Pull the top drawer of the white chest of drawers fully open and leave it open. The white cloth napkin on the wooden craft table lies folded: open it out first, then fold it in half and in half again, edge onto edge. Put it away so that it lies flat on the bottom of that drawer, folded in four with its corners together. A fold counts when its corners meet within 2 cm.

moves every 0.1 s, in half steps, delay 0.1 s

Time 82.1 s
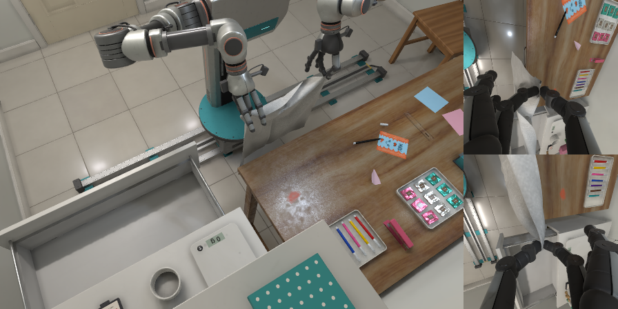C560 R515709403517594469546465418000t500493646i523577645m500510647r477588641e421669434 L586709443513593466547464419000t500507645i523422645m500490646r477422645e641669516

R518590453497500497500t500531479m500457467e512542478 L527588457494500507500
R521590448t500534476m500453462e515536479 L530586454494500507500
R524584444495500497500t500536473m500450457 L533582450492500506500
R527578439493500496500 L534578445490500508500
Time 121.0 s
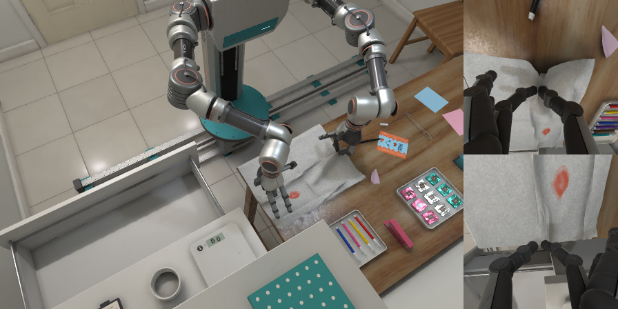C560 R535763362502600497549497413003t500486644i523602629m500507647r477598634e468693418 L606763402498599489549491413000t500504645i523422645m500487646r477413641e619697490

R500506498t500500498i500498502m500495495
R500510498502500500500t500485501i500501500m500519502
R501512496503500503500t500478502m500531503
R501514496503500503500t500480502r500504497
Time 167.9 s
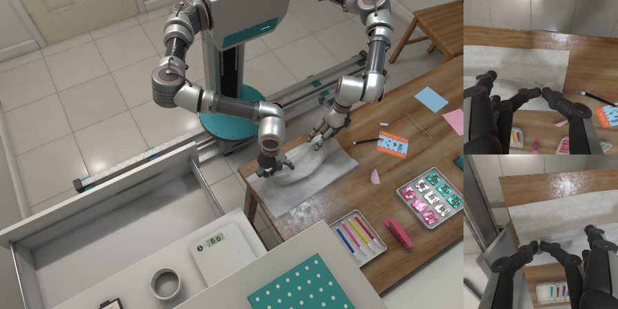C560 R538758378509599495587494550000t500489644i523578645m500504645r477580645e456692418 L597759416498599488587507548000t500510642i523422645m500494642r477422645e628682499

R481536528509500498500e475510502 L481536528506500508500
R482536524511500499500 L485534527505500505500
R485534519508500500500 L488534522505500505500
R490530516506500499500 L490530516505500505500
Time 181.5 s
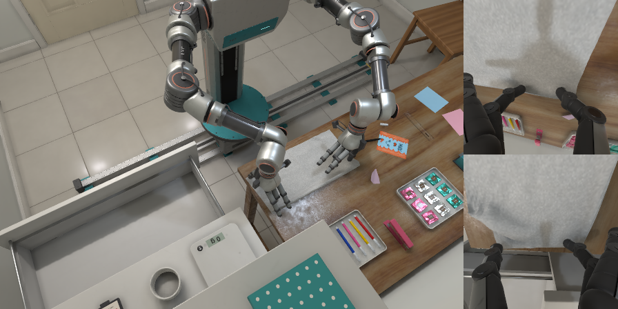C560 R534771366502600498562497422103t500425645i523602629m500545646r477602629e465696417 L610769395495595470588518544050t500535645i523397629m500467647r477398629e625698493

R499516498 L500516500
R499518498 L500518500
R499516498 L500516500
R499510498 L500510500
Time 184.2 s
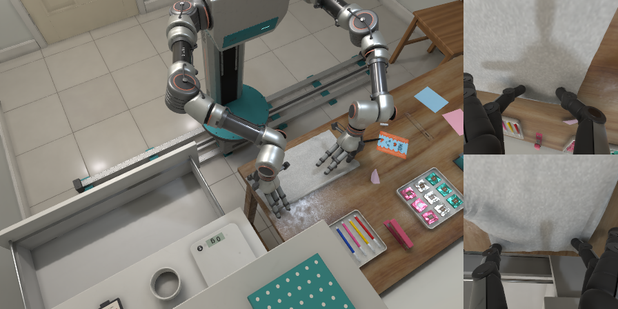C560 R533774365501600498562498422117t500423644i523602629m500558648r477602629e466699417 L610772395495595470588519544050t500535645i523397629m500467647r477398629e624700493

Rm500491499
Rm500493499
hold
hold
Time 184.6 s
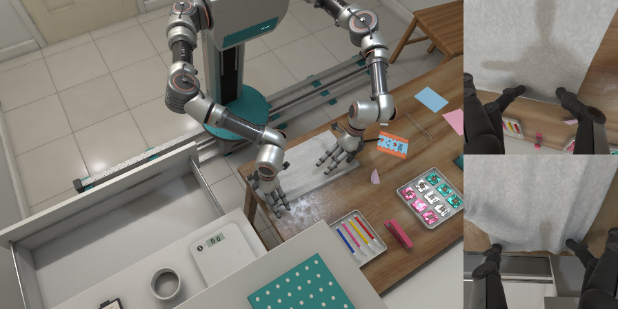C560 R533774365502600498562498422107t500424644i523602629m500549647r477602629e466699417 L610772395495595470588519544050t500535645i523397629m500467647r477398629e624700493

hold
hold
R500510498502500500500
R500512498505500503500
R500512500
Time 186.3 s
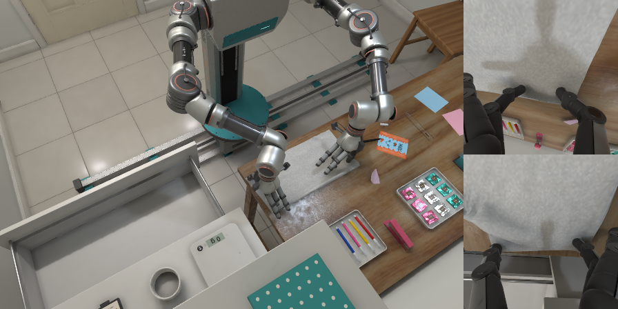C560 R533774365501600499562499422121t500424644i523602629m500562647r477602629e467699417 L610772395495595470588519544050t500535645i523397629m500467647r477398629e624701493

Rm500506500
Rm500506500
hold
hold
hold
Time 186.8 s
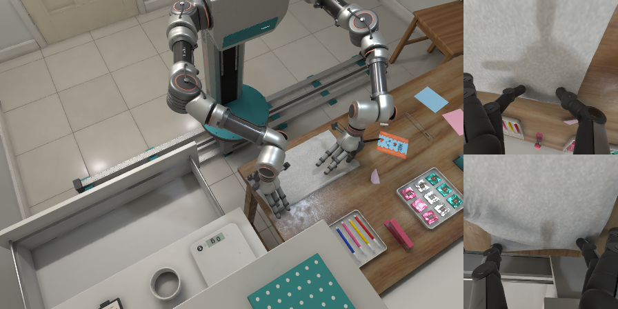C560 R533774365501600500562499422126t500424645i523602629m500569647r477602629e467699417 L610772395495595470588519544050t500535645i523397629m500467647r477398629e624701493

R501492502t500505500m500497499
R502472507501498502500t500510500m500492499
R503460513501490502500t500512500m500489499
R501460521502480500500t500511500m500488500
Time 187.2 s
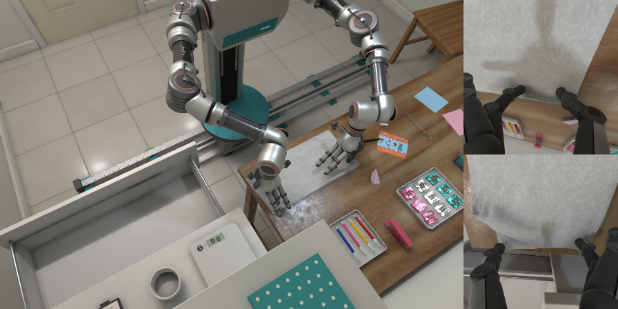C560 R534770366500600500563500423115t500431645i523602629m500563647r477602629e467698417 L610772395495595470588519544050t500535645i523397629m500467647r477398629e625700493

R501472523502472500500t500509500m500488500e485478502
R502488523502466500500t500507500m500487500e489486501
R502496523500464500500t500507500m500488500e488494499
R500498525500466500500t500507499m500488500e484494500
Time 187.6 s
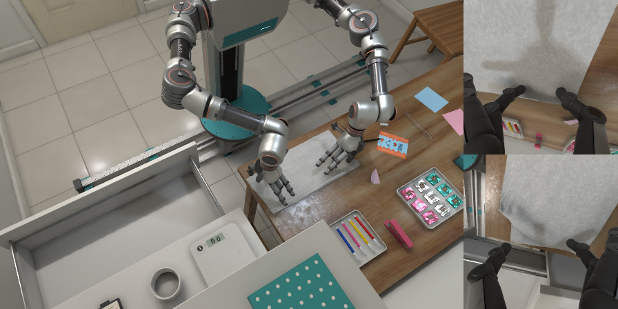C560 R534765372500600500579501439090t500441645i523602629m500549646r477602629e464693417 L610772395495595470588519544050t500535645i523397629m500467647r477398629e624701493

R500498525502466500500t500508499m500488500 Lt500501501
R502498525501464502500t500509499m500488500
R500500525500464502500t500509500m500495500
R500500525500466500500t500510500m500495500
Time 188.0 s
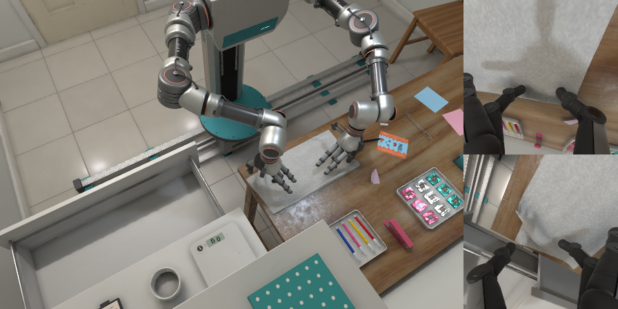C560 R534764377499600500593501462069t500449645i523602629m500536646r477602629e461693418 L610772395495595470588519544050t500535645i523397629m500467647r477398629e624700493

R500502527502466500500t500510500
R500506527502466500500t500510500
R497508528502466500500t500511500e487496501
R497508528502468500500t500513498i500498502m500478494r500498502
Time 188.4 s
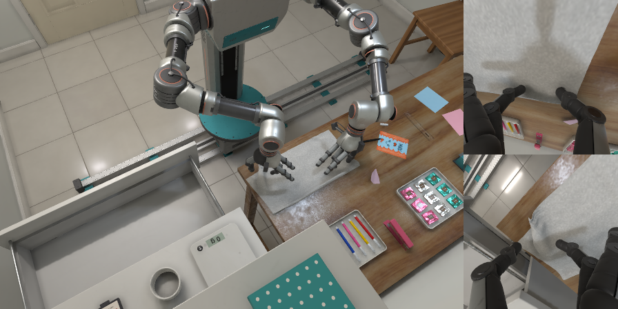C560 R534765383499600500599501487055t500459645i523602629m500533646r477602629e457693418 L610772395495595470588519544050t500535645i523397629m500467647r477398629e624700493

R498508526500470500500t500501500i500501500m500499500r500501500
R498510524500474500500t500501500m500500501
R497510522502478500500t500500501m500510503 Lt500501500
R498508518502482500500m500506501
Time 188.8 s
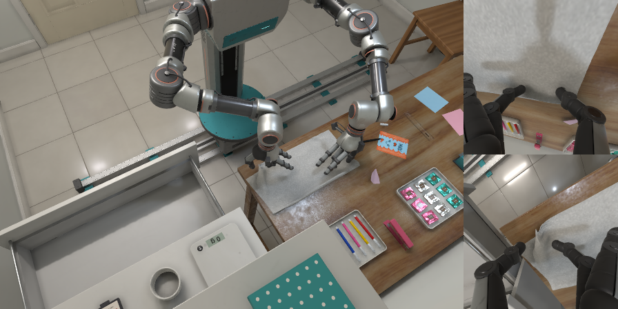C560 R533766389498600500600502509045t500465644i523602629m500528646r477603629e454693418 L610772395495595470588518544050t500535645i523397629m500467647r477398629e624700493

R499506514500486500500
R500506510500488500500
L500506500
hold
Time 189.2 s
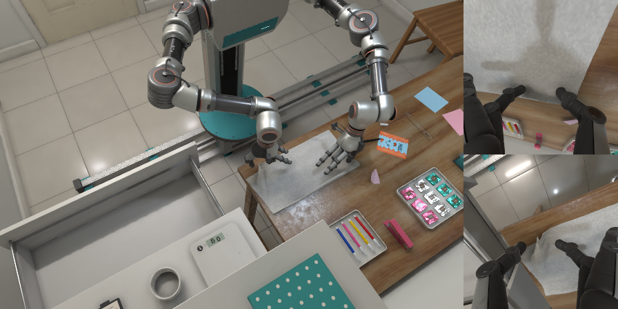C560 R532768392498600499598502520048t500467645i523602630m500532647r477602630e453693418 L610772395495595470588519544050t500535645i523397629m500467647r477398629e624700493

hold
R507514498500500502500
R513526497499500504500
R515528498499500504500
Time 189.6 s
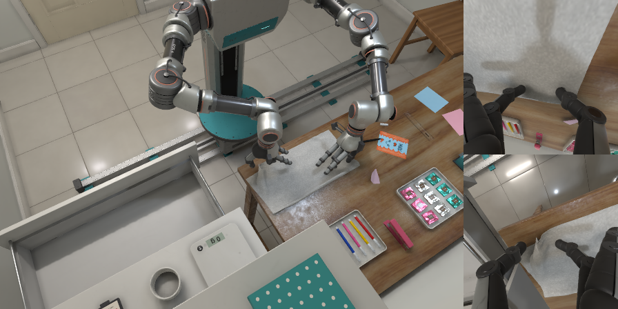C560 R533769392497600499598503520048t500467645i523602630m500532647r477602630e454694418 L610772395495595470588519544050t500535645i523397629m500467647r477398629e625700493

R513522497499500504500
R507512498
hold
hold
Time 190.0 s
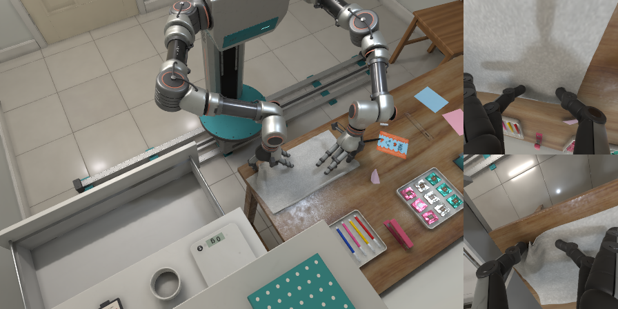C560 R535773392495600499598505520048t500467645i523602630m500532647r477602630e458696417 L610772395495595470588519544050t500534645i523397629m500467647r477398629e625700493

Rt500503500i500501499m500497500r500501499
Rt500505500m500495500
Rt500505500m500495500 Lt500502501
Rt500505500m500495500
Rt500505500m500495500
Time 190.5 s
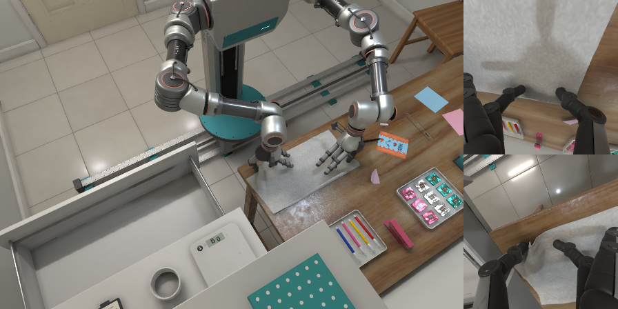C560 R535773392495600499598505520040t500470645i523601631m500528647r477601631e458696417 L610772395495595470588519544050t500534645i523397629m500467647r477398629e625700493

Rt500505500m500495500
Rt500505500m500495500
Rt500505500m500495500
Rt500505500m500495500
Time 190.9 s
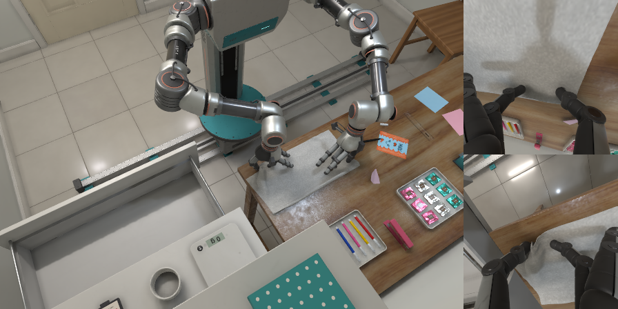C560 R535773392495600499598505520029t500476645i523601631m500522647r477601631e458696417 L610772395495595470588519544050t500535645i523397629m500467647r477398629e625700493

Rt500505500m500495500
Rt500505500m500495500
Rt500505500m500495500
Rt500505500m500495500
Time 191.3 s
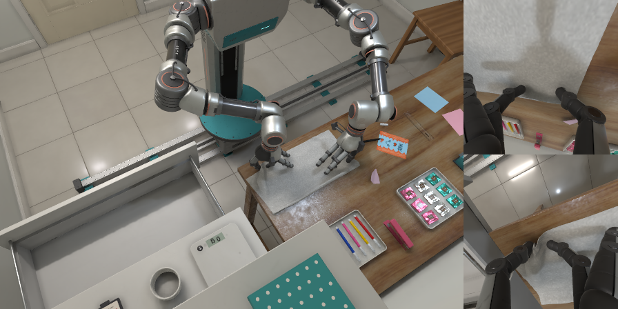C560 R535773392495600499598505520018t500481645i523601631m500517647r477601631e458696417 L610772395495595470588519544050t500535645i523397629m500467647r477398629e625700493

Rt500505500m500495500
Rt500505500m500495500
Rt500505500m500495500
Rt500505500m500495500 Lt500502500
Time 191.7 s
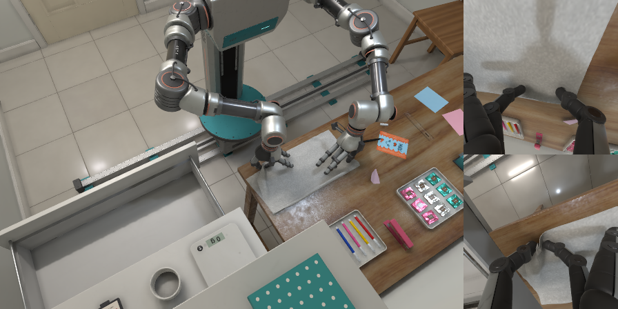C560 R535773392495600499598505520008t500486645i523601631m500511647r477601631e458696417 L610772395495595470588519544050t500535645i523397629m500467647r477398629e625700493

Rt500505500m500495500
Rt500505500m500494500
Rt500505500m500494500
Rt500506500m500493499
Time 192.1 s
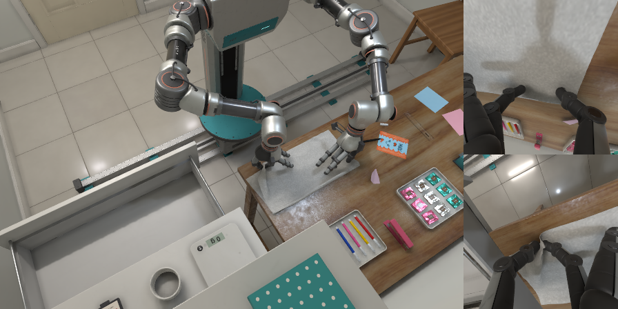C560 R535773392495600499598505520000t500490646i523601631m500507648r477601631e458696417 L610772395495595470588519544050t500535645i523397629m500467647r477398629e625700493

Rt500506499
Rt500509496i500501499m500485493r500501499
Rt500523487i500499501m500465478r500499501
Rt500534476i500496504m500451458r500496504
Rt500537472i500493506m500448451r500493506
Ri500492506r500492506 Lt500502501
Rm500448452
Rt500536473i500494504r500494504
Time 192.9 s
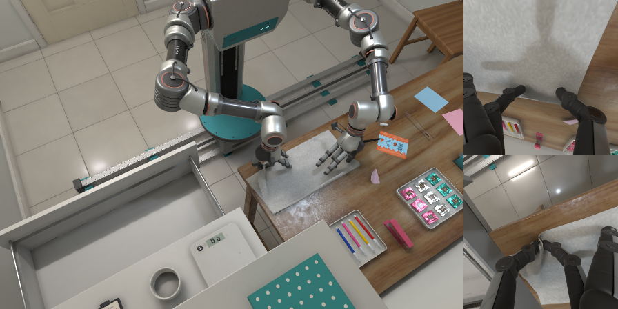C560 R535773392495600499598505520000t500492646i523595636m500507648r477595636e458696417 L610772395495595470588519544050t500535645i523397629m500467647r477398629e625700493

Ri500494504r500494504
Ri500493504r500493504
R500500498
R501490496501500494500i500496502r500496502
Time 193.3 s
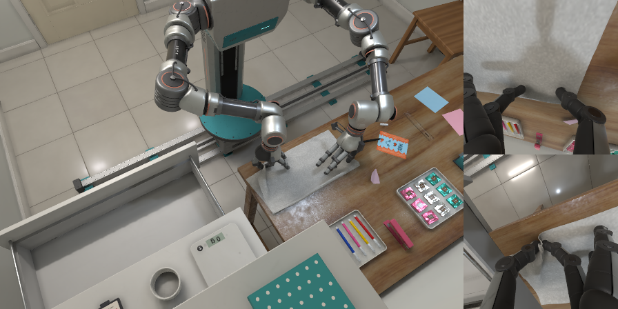C560 R535773392495600499598505520000t500492646i523588640m500507648r477588640e458696417 L610772395495595470588519544050t500535645i523397629m500467647r477398629e625700493

R501478494502500490500i500496502r500496502
R502468490503500488500i500495502r500495502e481484503
R503466486503500488500
R502470482502500492500i500496502r500496502
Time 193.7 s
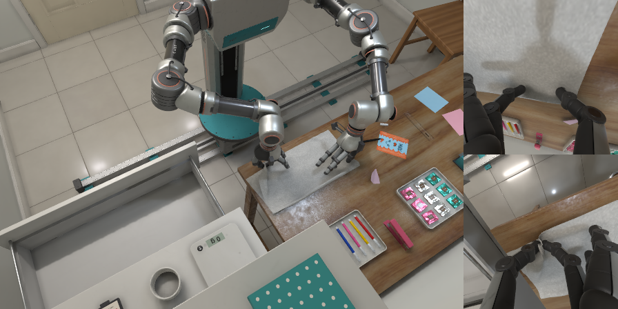C560 R535769391501600500598499520000t500492646i523582643m500507648r477582643e455694418 L610772395495595470588519544050t500535645i523397629m500467647r477398629e625700493

R502480482i500497501r500497501
R503490488
hold
hold
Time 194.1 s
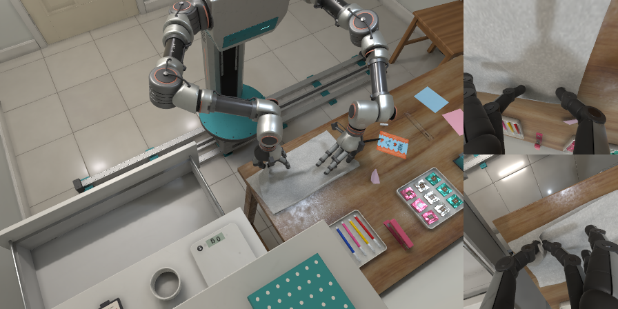C560 R536764388505600501598495520000t500492646i523578645m500507648r477578645e454693418 L610772395495595470588519544050t500535645i523397629m500467647r477398629e625700493

hold
R500502498498500500500
R502500500492500498500
R502498500484500496500
R500496500478500497500
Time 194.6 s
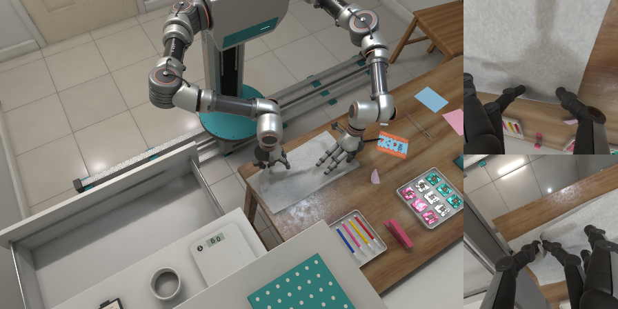C560 R536764387505600500598495520000t500492646i523577645m500507648r477577645e453693418 L610772395495595470588519544050t500535645i523397629m500467647r477398629e625700493

R502496500474500496500
R501498502472500495500 Lt500503500
R501498502472500495500
R501498502475500494500
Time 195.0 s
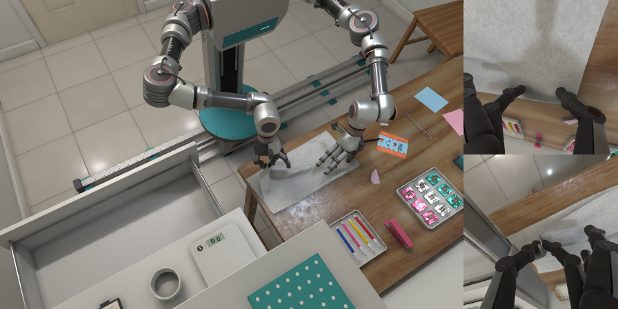C560 R536763388509598480598495521000t500492646i523577645m500507648r477577645e449692418 L610772395495595470588519544050t500535645i523397629m500467647r477398629e625700493

R501498502479500495500e487496503
R502500500483500496500
R502500500486500499500
hold
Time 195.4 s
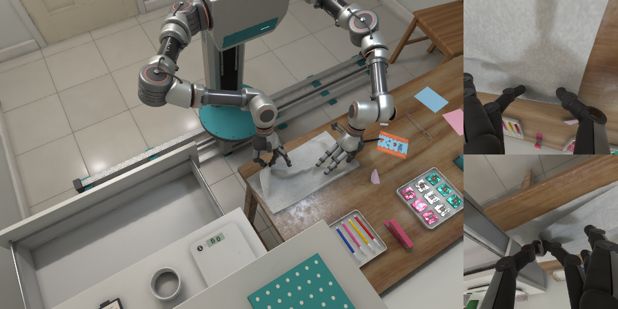C560 R537762388513592464598495521000t500492646i523577645m500507648r477577645e446692419 L610772395495595470588519544051t500535645i523397629m500467647r477398629e625700493

R500500498498500500500
Lt500502501
hold
R500502500
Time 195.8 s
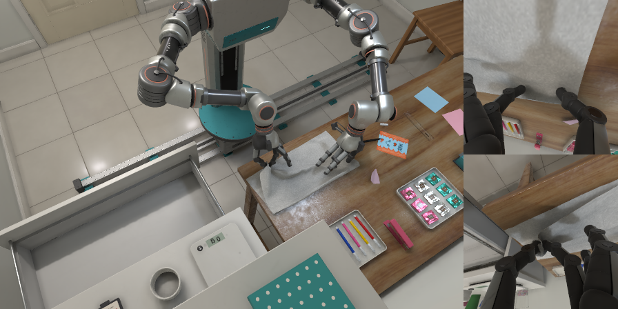C560 R537762388513591461598495521000t500492646i523577645m500507648r477577645e446692419 L610772395495595470588519544051t500535645i523397629m500467647r477398629e625700493

R500504500505498495500
R498506500513494491500
R496508499518492486500
R494510499520492484500
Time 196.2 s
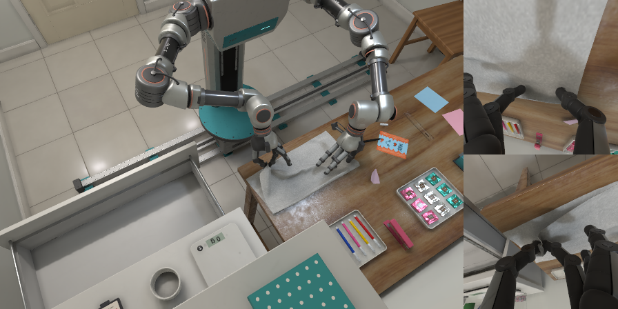C560 R537763388518593467597489524000t500492646i523577645m500507648r477577645e443693419 L610772395495595470588519544050t500535645i523397629m500467647r477398629e625700493

R494510499523492483500
R496510499523490481500
R496510499524490479500
R494512499524492479500
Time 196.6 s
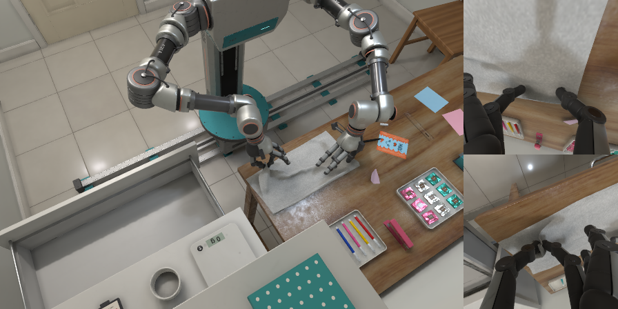C560 R536765388532593485592472527000t500492646i523577645m500507648r477577645e436696421 L610772395495595470588519544050t500535645i523397629m500467647r477398629e625700493

R494514499523492481500
R494514499521490482500
R495514497518492484500
R495516497518492486500
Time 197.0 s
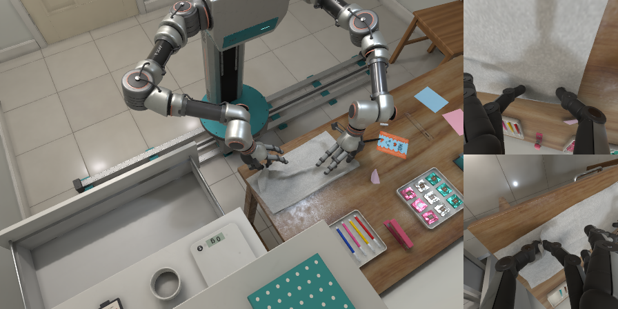C560 R535767388546589502585455527000t500492646i523577645m500507648r477577645e431701422 L610772395495595470588519544050t500535645i523397629m500467647r477398629e625700493

R497516497515494487500
R496514499513496489500e496510499
R496512499510496492500
R496508499508496494500 Lt500502500
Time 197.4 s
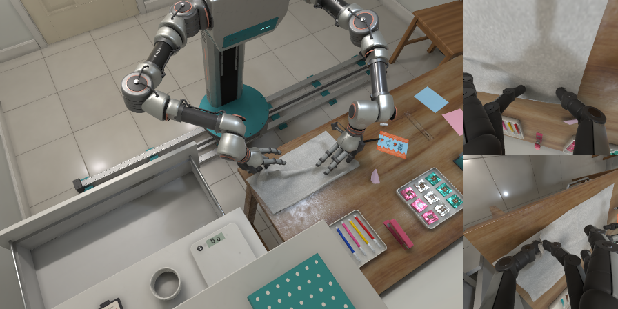C560 R534770388553583514580445525000t500492646i523577645m500507648r477577645e430704422 L610772395495595470588519544050t500535645i523397629m500467647r477398629e625700493

hold
hold
hold
Rm500478486
Rm500509499
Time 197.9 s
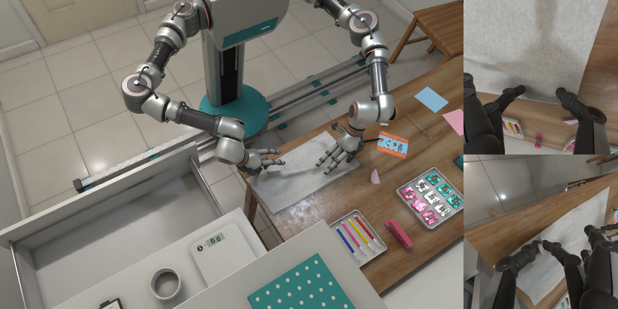C560 R533771389555582517578443525000t500492645i523577645m500507648r477577645e430705422 L610772395495595470588519544050t500535645i523397629m500467647r477398629e625700493

Rm500509499
Rm500509498
Rm500509497 Lt500502501
Rm500511498
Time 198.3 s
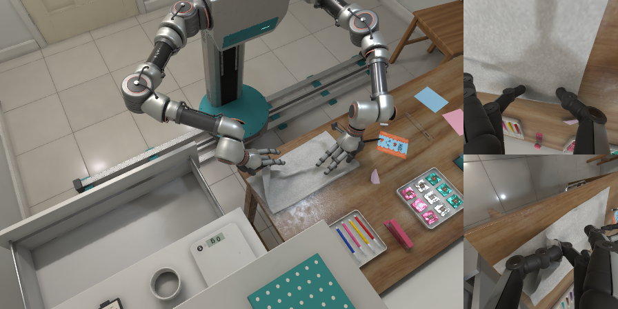C560 R533771389555582517578443525000t500522625i523577645m500526648r477577645e430705422 L610772395495595470588519544050t500535645i523397629m500467647r477398629e625700493

Rm500511499
hold
hold
hold
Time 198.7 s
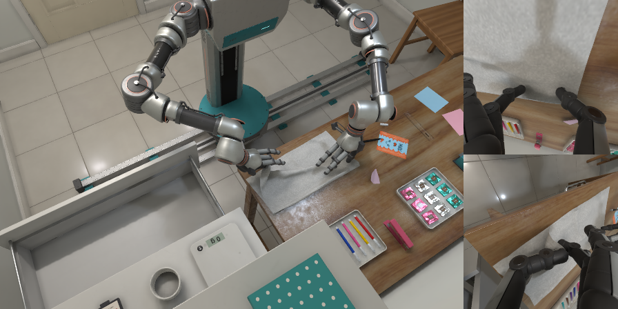C560 R533771389555582517578443525000t500528618i523577645m500537647r477577645e430705422 L610772395495595470588519544050t500535645i523397629m500467647r477398629e625700493

hold
hold
hold
hold
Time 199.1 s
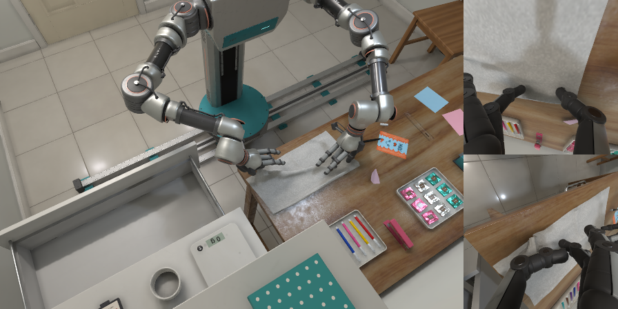C560 R533771389555582517578443525000t500528618i523577645m500538647r477577645e430705422 L610772395495595470588519544050t500535645i523397629m500467647r477398629e625700493

hold
R500480498t500483515i500521488m500484500r500521488 L497486503
R500460498501500502500t500452526i500525484m500485500r500525484 L493468513
R502458500497496512500t500450524i500519488r500519488 L481458534503500503500t500500499
R502468499493494521500t500463515i500511492r500511492 L468464554509500504500t500499500
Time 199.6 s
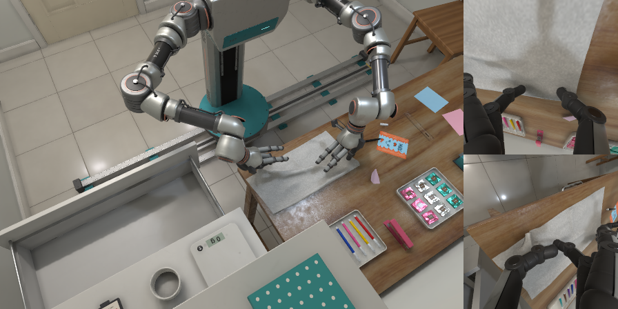C560 R533766388553583517579444525001t500507635i523596635m500526647r477596635e429704422 L608768397494595470588519544052t500536646i523397629m500467647r477398629e626697494

R503482497489492526500t500478505 L459480566515500508500e523456524
R503494497489492526500 L458492570516500510500t500499500e523468522
R503498497492492525500 L458500568517500508500
R503498497492492525500 L462502563515500508500
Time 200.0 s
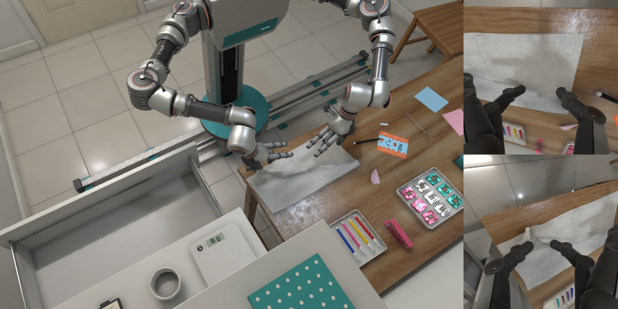C560 R534762388536592513586462533028t500478645i523602629m500523647r477602629e436698420 L600764411489597479587519546051t500535645i523397629m500467647r477398629e632688499

R502498499493494521500t500498500e537478493 L469510552511500507500
R502500499494494517500t500499500 L475516543507500504500
R502500499495496513500 L482520533
R500502498495498511500 L486520521
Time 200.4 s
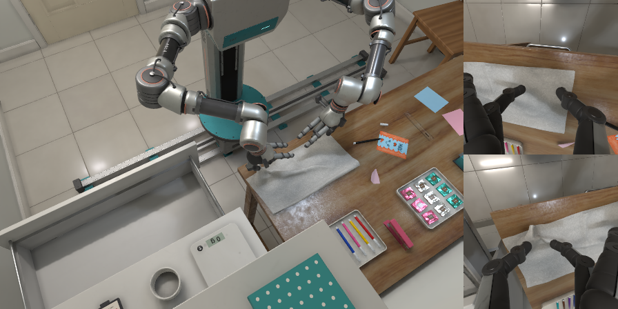C560 R534762387522597509589476539030t500476645i523602629m500523647r477602629e444694419 L593766422486598485586519547051t500535645i523397629m500467647r477398629e635686503

L493520511
L499520504
L500520500
L500518500
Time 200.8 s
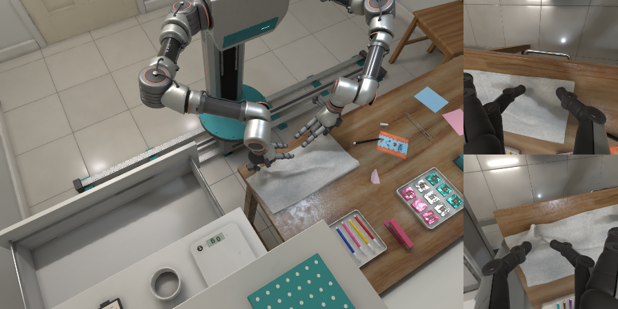C560 R534762387518598508589480540030t500476645i523602629m500523647r477602629e446693419 L592771424486598486586519547051t500535645i523397629m500467647r477398629e636687503

L500510500
hold
L500504500
hold
R500502500
R498514501
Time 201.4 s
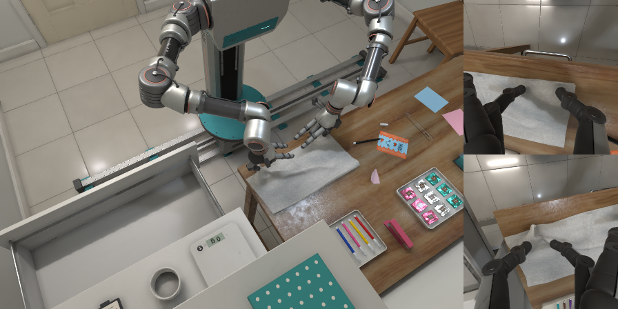C560 R534762387518598508589480540030t500476645i523602629m500523647r477602629e446693419 L591772424486598486586519547050t500534645i523397629m500467647r477398629e636688503

R495526503
R497532503
R501530504
R508522508
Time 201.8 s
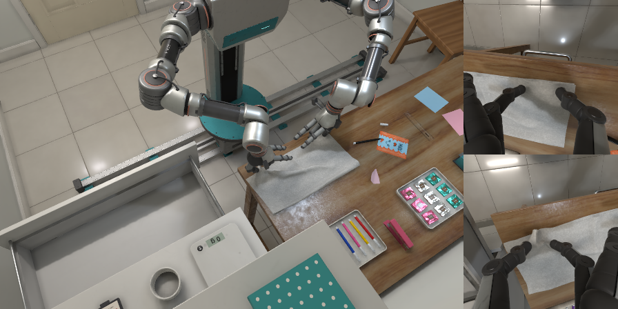C560 R533768388518598508589480540030t500476645i523602629m500523647r477602629e446696418 L591772424486598486586519547050t500534645i523397629m500467647r477398629e636688503

R516514510 Lt500501500
R520510509
R522508510e521494497
R522508510e521496497
